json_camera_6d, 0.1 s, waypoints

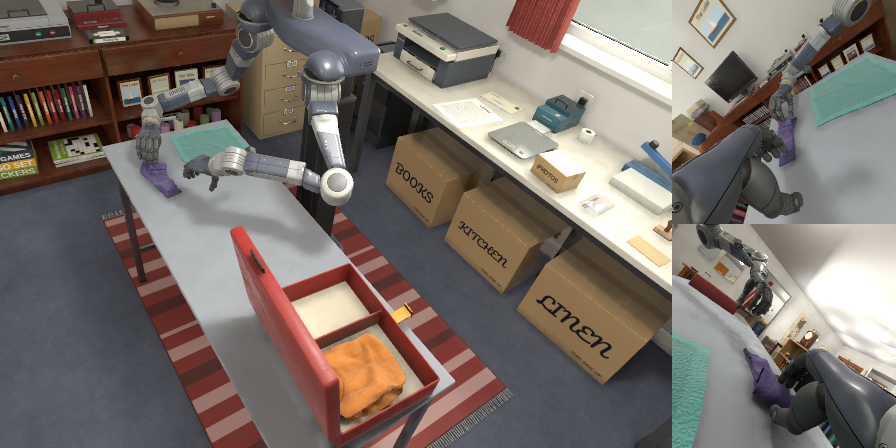R -645 -225 1713, 2 100 7, 23 6 -97, 32, tips 15 24 124, 21 71 125, 4 72 125, -13 71 121, -28 73 109. L -429 -141 1560, -32 58 75, 72 66 -20, 59, tips 15 -10 124, 21 -84 125, 4 -84 125, -13 -85 122, -28 -87 109. Base. Camera 1120, 13 -72 -68
{"right": {"position": [-0.645, -0.225, 1.713], "rotation": [0.972, -0.037, 0.232, 0.234, 0.061, -0.970], "gripper": 0.032, "thumb": [0.015, 0.024, 0.124], "index": [0.021, 0.071, 0.125], "middle": [0.004, 0.072, 0.125], "ring": [-0.013, 0.071, 0.121], "little": [-0.028, 0.073, 0.109]}, "left": {"position": [-0.429, -0.141, 1.560], "rotation": [0.611, -0.480, 0.629, 0.724, 0.661, -0.199], "gripper": 0.059, "thumb": [0.015, -0.010, 0.124], "index": [0.021, -0.084, 0.125], "middle": [0.004, -0.084, 0.125], "ring": [-0.013, -0.085, 0.122], "little": [-0.028, -0.087, 0.109]}, "base": [0.000, 0.000, 0.000]}

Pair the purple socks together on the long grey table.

{"right": {"position": [-0.645, -0.221, 1.713], "rotation": [0.972, -0.037, 0.232, 0.234, 0.062, -0.970], "gripper": 0.016, "thumb": [0.016, 0.036, 0.122], "index": [0.021, 0.065, 0.124], "middle": [0.004, 0.069, 0.124], "ring": [-0.013, 0.068, 0.121], "little": [-0.028, 0.070, 0.109]}, "left": {"position": [-0.429, -0.141, 1.560], "rotation": [0.611, -0.480, 0.629, 0.723, 0.661, -0.198], "gripper": 0.060, "thumb": [0.015, -0.010, 0.124], "index": [0.021, -0.083, 0.125], "middle": [0.004, -0.084, 0.125], "ring": [-0.013, -0.084, 0.122], "little": [-0.027, -0.086, 0.109]}, "base": [0.000, -0.001, 0.000]}
